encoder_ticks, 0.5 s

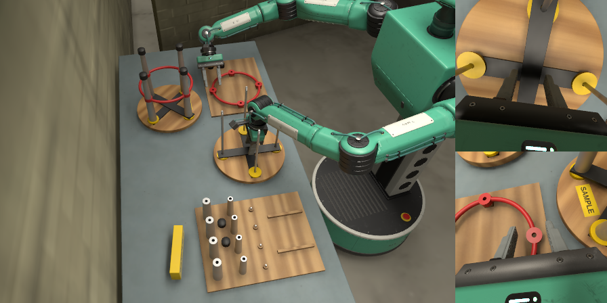R joints 73 53 -85 53 -47 76 -94, 699 -431 57, 8 70 -71, 99 -12 -1, 49. L joints 86 7 -101 73 82 -74 -119, 662 -52 48, 13 -2 -99, -14 -99 0, 46. Torso joints 555. Base. Camera 1021 787 1172, -19 -59 -79, -95 30 0
2876,2649,1086,2653,1511,2912,978,49,3026,2126,900,2882,2984,1208,690,46,555,0,0,2048

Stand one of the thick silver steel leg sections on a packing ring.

2871,2648,1095,2652,1506,2914,979,49,3116,2146,949,2908,3040,1129,676,46,556,0,0,2048
